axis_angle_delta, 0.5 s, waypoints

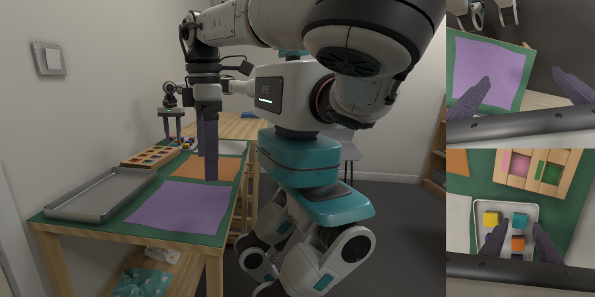R 440 -518 58, 0 0 -100, 92 -38 0, 50. L 350 175 183, 0 0 -100, 0 100 0, 128. Base. Camera 403 622 357, -19 -93 -31, -98 20 -1

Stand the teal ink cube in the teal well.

right position: -0.2 0.0 -2.9; rotation: 0.17 -0.98 0.00 0.7
left position: 0.0 0.0 0.0
base: 0.0 0.0 0.0
